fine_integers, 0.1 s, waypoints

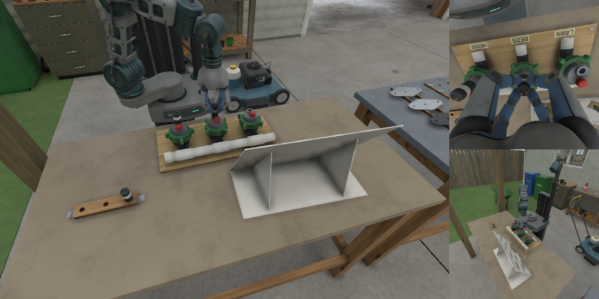R 345 144 157, 1 0 -100, 81 59 0, 21, tips 0 -20 156, 20 0 157, 0 20 156, -20 0 157. Base. Camera 1021 -11 647, -67 19 -72, 28 96 -1
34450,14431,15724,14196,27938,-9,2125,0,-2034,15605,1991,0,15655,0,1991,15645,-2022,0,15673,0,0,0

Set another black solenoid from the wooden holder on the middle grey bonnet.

34394,14505,15730,23100,21222,-13,696,0,-1082,15135,393,-200,14856,0,403,14833,-319,-200,14775,-11,6,-2
